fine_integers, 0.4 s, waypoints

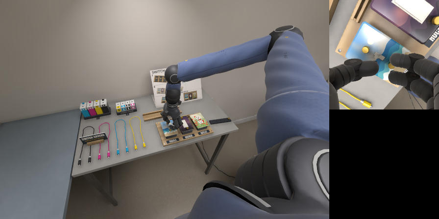R 601 -390 959, 7 -2 -100, -97 -24 -6, 15, tips 0 -20 159, 15 18 160, -15 18 160. Base. Head -32 43. Camera 126 -52 1637, 62 -38 -69, -53 -85 0
60093,-38980,95875,-24496,19175,-1020,1487,0,-1965,15856,1517,1760,16042,-1517,1784,16000,0,0,0,-5571,7503

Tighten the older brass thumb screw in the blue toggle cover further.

59243,-38746,95728,-30094,8848,-829,1462,0,-2014,15863,1517,1819,16048,-1517,1764,16025,-1,1,2,-5569,7502
